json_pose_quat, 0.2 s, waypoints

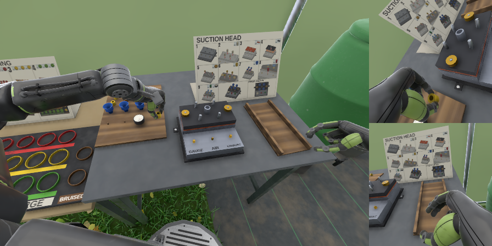R 445 -351 104, -4 71 -70, 100 8 2, 37, tips 15 21 124, 23 73 125, 7 73 125, -10 40 66, -21 39 59. L 474 183 104, -1 0 -100, -95 32 1, 4, tips 15 -34 124, 15 -61 125, 7 -44 66, -10 -41 58, -21 -41 53. Base. Head 10 49. Camera 98 13 510, 65 12 -75, 18 -98 0
{"right": {"position": [0.445, -0.351, 0.104], "rotation": [0.279, -0.622, -0.680, -0.270], "gripper": 0.037, "thumb": [0.015, 0.021, 0.124], "index": [0.023, 0.073, 0.125], "middle": [0.007, 0.073, 0.125], "ring": [-0.010, 0.040, 0.066], "little": [-0.021, 0.039, 0.059]}, "left": {"position": [0.474, 0.183, 0.104], "rotation": [0.001, 0.581, -0.814, -0.004], "gripper": 0.004, "thumb": [0.015, -0.034, 0.124], "index": [0.015, -0.061, 0.125], "middle": [0.007, -0.044, 0.066], "ring": [-0.010, -0.041, 0.058], "little": [-0.021, -0.041, 0.053]}, "base": [0.000, 0.000, 0.000], "head": [0.180, 0.853]}

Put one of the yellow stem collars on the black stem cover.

{"right": {"rotation": [0.280, -0.621, -0.680, -0.271], "little": [-0.022, 0.039, 0.059]}, "left": {"position": [0.497, 0.142, 0.130], "rotation": [0.000, 0.582, -0.813, -0.003], "gripper": 0.000, "thumb": [0.017, -0.048, 0.119], "index": [0.018, -0.048, 0.120], "middle": [0.007, -0.044, 0.064], "ring": [-0.010, -0.042, 0.056], "little": [-0.021, -0.041, 0.052]}}
